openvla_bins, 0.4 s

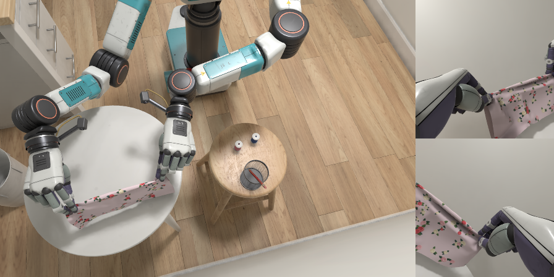R -309 153 603, 18 87 47, 26 41 -87, 0, tips 16 44 120, 24 56 121, 7 55 122, -8 29 64, -17 31 56. L -108 85 638, -30 89 33, -26 -42 87, 0, tips 23 -50 121, 16 -57 121, 7 -34 72, -8 -28 64, -17 -31 56. Camera 1387, 3 -40 -92

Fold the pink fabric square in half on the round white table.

126 128 128 128 128 128 1 128 128 128 128 128 128 128 128 128 128 128 128 128 128 128 126 128 128 128 128 128 0 128 128 128 128 128 128 128 128 128 128 128 128 128 128 128
